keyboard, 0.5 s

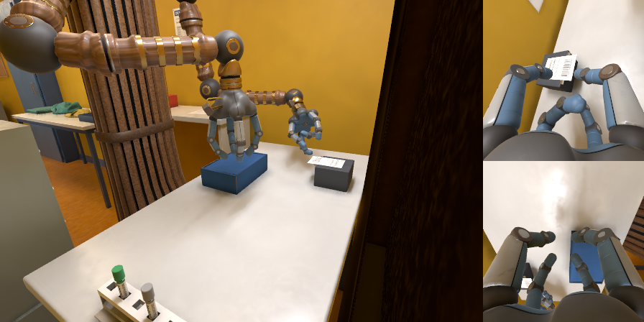R -24 235 678, 3 100 -2, -23 2 97, 52, tips 0 -36 179, 35 0 179, 0 36 179, -36 0 179. L 266 287 889, 12 52 -85, -98 -9 -19, 0, tips 0 42 179, 43 0 179, 0 26 114, -42 0 179. Base. Camera 401, -1 36 93, 100 4 0

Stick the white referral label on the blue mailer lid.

L> d6 f5 s1 k8 q12 j14
